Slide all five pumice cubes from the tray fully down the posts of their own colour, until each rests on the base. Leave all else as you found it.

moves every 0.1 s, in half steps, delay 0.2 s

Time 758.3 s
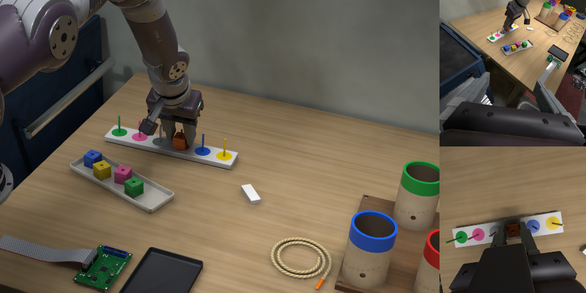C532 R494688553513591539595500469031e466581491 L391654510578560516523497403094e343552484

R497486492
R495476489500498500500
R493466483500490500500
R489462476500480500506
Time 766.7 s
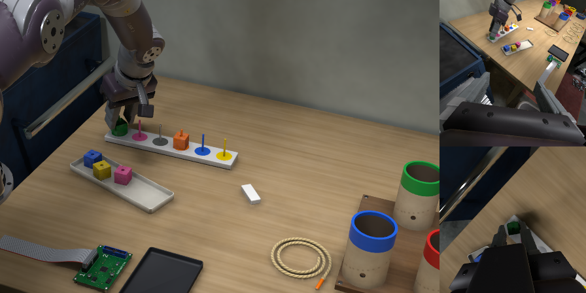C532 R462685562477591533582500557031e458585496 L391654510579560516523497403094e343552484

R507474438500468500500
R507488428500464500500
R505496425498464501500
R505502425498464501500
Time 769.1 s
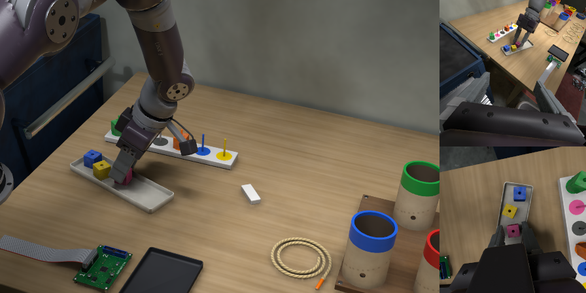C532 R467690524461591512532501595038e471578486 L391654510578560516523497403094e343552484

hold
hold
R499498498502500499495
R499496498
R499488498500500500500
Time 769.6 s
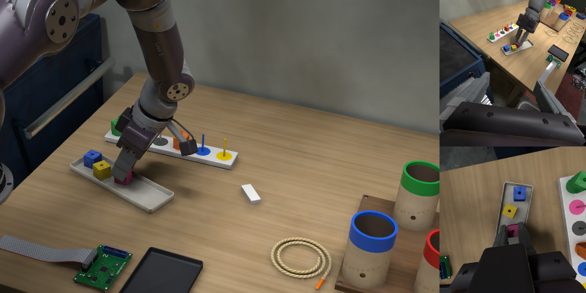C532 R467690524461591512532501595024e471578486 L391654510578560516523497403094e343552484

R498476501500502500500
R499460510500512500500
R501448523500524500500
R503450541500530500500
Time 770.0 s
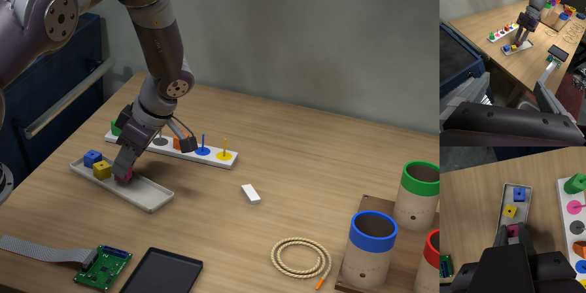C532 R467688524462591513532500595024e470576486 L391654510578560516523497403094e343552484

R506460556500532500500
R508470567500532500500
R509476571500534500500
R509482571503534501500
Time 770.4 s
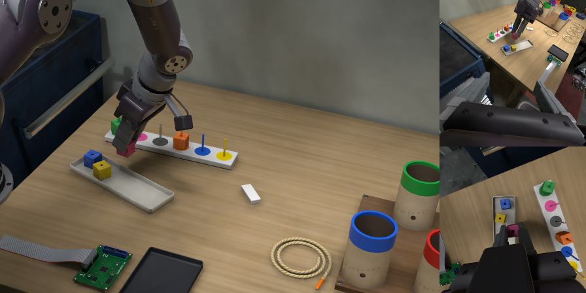C532 R468678533465592520551500586024e467569485 L391654510579560516523497403094e343552484

R509490571503532501500
R510494570502532499500
R509500564502530499500
R506502549502524499500
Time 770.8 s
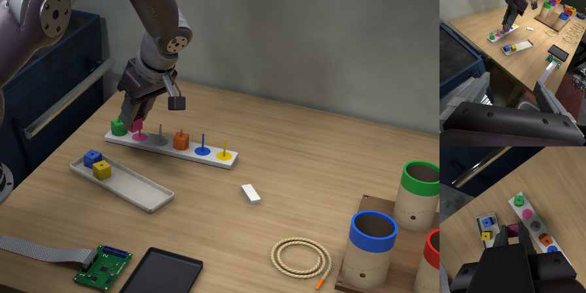C532 R471674549471591528571501571024e465573488 L391654510578560516523497403094e343552484

R503502529502514499500
R502498513502506499500
hold
hold
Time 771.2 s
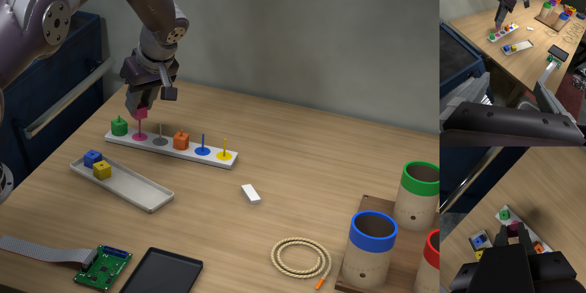C532 R472675560476591533582501557024e463578491 L391654510578560516523497403094e343552484

hold
hold
R498504497
R499510496
R499512496
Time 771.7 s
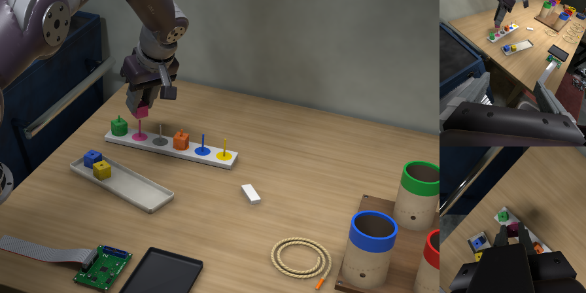C532 R472675560477591533582500557024e463578492 L391654510578560516523497403094e343552484

R499512498
R499514498
R499516498
R499522498
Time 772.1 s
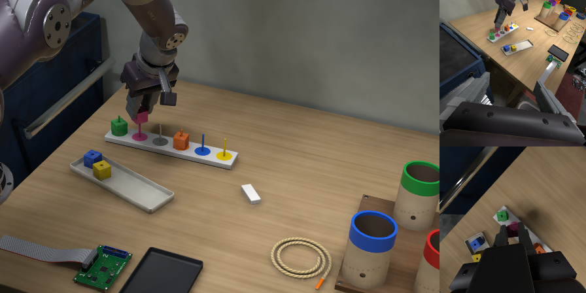C532 R472678560477591533582500557024e463580492 L391654510578560516523497403094e343552484

R498528497
R499526498
R499522498
R499518498
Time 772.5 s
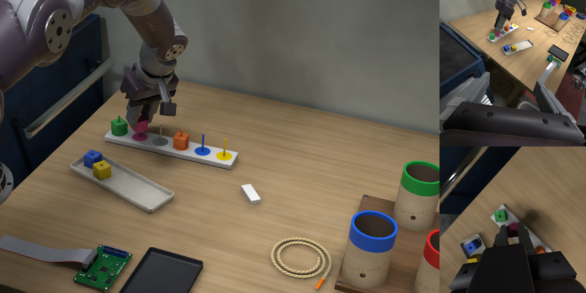C532 R472684560477591533582500557024e463584493 L391654510578560516523497403094e343552484

R499512498
hold
R499500496
hold
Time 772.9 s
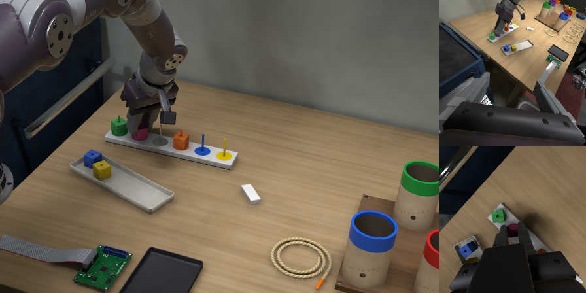C532 R472687560477591533582500557024e464588494 L391654510578560516523497403094e343552484

hold
R499500498500500500510
R499500498500500500507
hold
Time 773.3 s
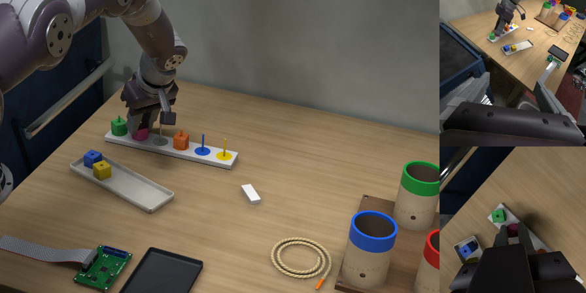C532 R472687560477591534582500557024e464588493 L391654510579560516523497403094e343552484

hold
R499494498
R498486497
R498474497
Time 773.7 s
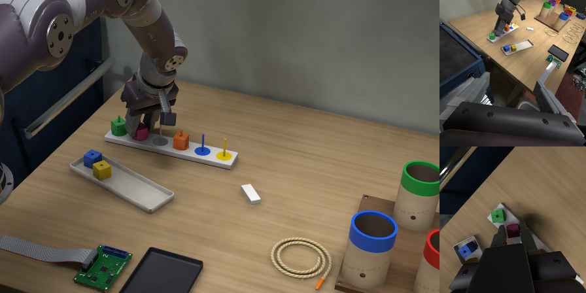C532 R472688560477591534582500557031e464588494 L391654510578560516523497403094e343552484

R494454492500496500500
R486440483500492500507
R467450462500480500500
R450474442500468500500
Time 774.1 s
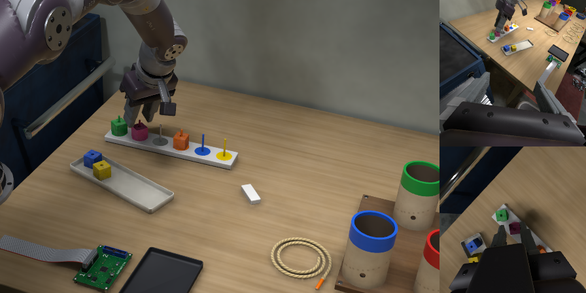C532 R472680559476591533581500558031e463583493 L391654510578560516523497403094e343552484

R441494433498464501500
R440508432498464501500
R444520437498466501500
R451526444499468503500
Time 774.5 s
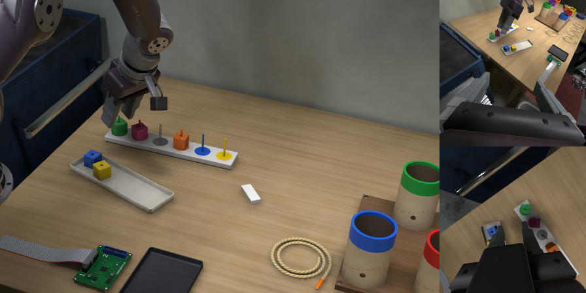C532 R461676547470591528567500574038e461572490 L391654510579560516523497403094e343552484

R465524458501476502500
R480516473500486500500
R490506485
Re502500511
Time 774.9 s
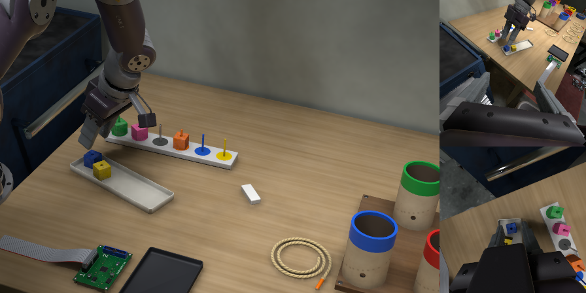C532 R452682537464591521551500586038e458571489 L391654510579560516523497403094e343552484

R499500498500498500500
hold
R499500498
R499510498
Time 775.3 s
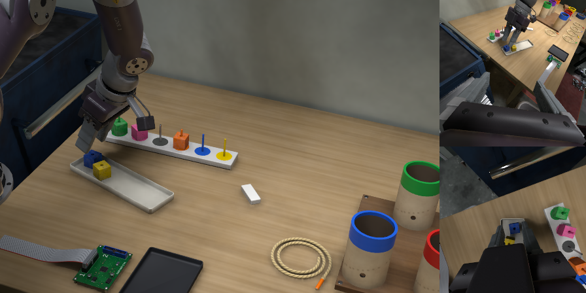C532 R452682536464591520549500587038e458571489 L391654510579560516523497403094e343552484

R500524500
R500530500
R499528498
R498520497500502500500
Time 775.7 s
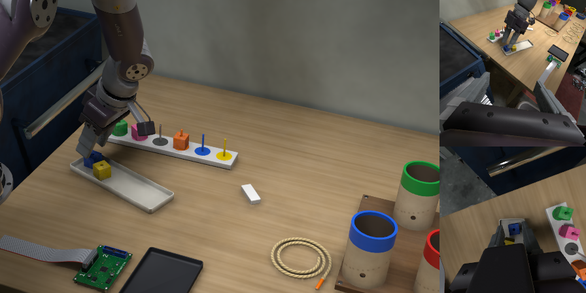C532 R452686536464591520548500587038e458574490 L391654510578560516523497403094e343552484

R499510498
hold
hold
R499498498500500500482
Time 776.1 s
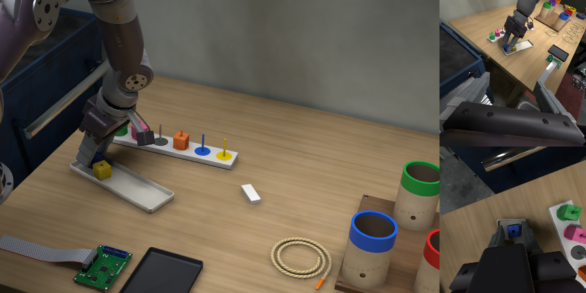C532 R451690536464591520549500587038e459578491 L391654510578560516523497403094e343552484

hold
hold
hold
R499496498
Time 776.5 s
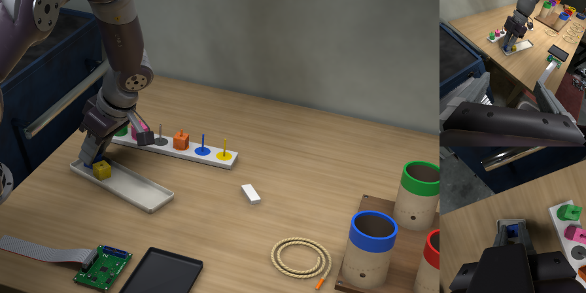C532 R451690536464591520549500587024e459578491 L391654510579560516523497403094e343552484

R500484500500500500495
R502472499500504500500
R510462501500516500500
R521456506500530500500
R533460510500536500500
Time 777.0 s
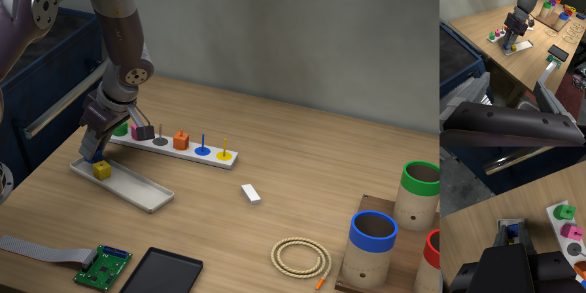C532 R452686537465591521552500586024e459575491 L391654510579560516523497403094e343552484

R543470510500538500500
R549478513500538500500
R552482513500538500500
R552486513501538497500
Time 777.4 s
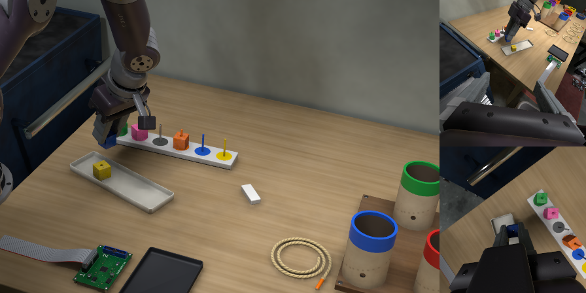C532 R460679539471591530573500568024e460568487 L391654510579560516523497403094e343552484

R552488513501538497500
R554488512500538500500
R555488511500538500500
R554490512501536497500
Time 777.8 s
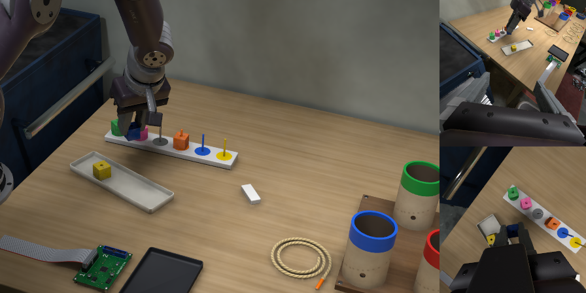C532 R472676542481591537589500545024e463567485 L391654510579560516523497403094e343552484

R555490514501536497500
R554490512500538500500
R554494512500538500500
R555498511502538499500
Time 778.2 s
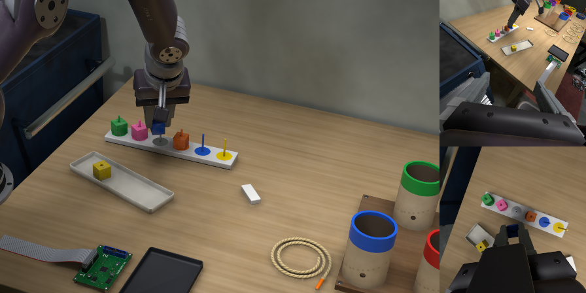C532 R484674545492591540598500518024e466567484 L391654510578560516523497403094e343552484

R555500511501538497500
R555500511501538497500
R553500511502536499500
R542500508502530499500
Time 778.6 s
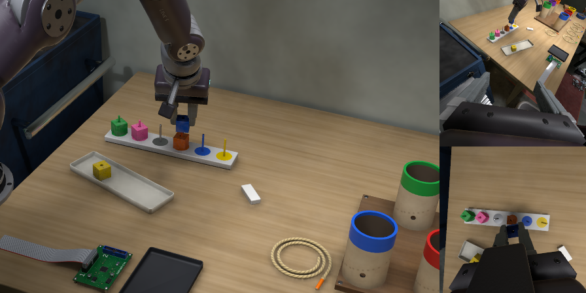C532 R497674548504591541599500489024e469569484 L391654510578560516523497403094e343552484

R532500505500522500500
R517498501500512500500
hold
hold
